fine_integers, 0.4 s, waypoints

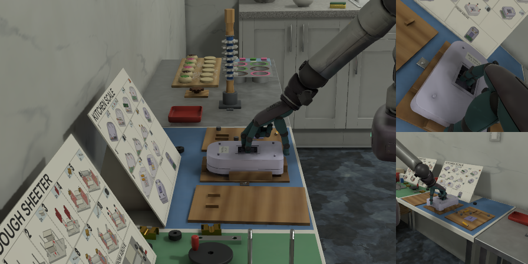R 416 142 57, 2 0 -100, 96 27 2, 86, tips 14 -4 124, 24 97 126, 6 97 124, -10 40 66, -21 39 59. Base. Camera 60 1636 641, 33 -89 -33, -94 -34 -2
41618,14213,5660,18924,24903,231,8590,1441,-421,12449,2355,9685,12551,648,9651,12388,-972,4017,6569,-2118,3917,5925,0,0,0

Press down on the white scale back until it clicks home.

41278,14189,3814,18972,25033,-30,8657,1447,-467,12445,2360,9699,12548,654,9798,12658,-974,4019,6574,-2092,3919,5935,2,-5,0
